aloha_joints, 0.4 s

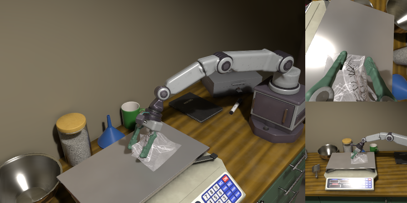R joints 21 74 38 22 36 -34, 670 -202 171, 59 1 -81, 0 -100 -1, 49. Camera 1148 411 844, -57 -63 -52, -72 69 -4
[0.360, 1.288, 0.655, 0.375, 0.631, -0.599, 0.49]

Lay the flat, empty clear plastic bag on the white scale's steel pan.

[0.387, 0.956, 1.067, 0.434, 0.564, -0.691, 0.70]
